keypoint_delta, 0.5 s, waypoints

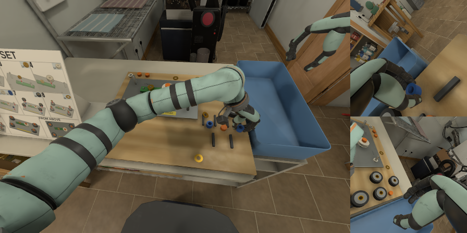R 300 199 297, 0 100 0, -39 0 92, 34, tips 12 16 105, 18 62 105, 3 62 105. L 212 403 227, 0 100 0, -99 0 15, 17, tips 13 -23 104, 18 -53 106, 3 -53 105. Base. Head 7 42. Camera 444, -3 82 57, 100 3 0

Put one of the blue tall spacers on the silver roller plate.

R500500500t500500500i500499500m500500500 L420456544517501503483501496t501489498i499508498m500503499 B500500500
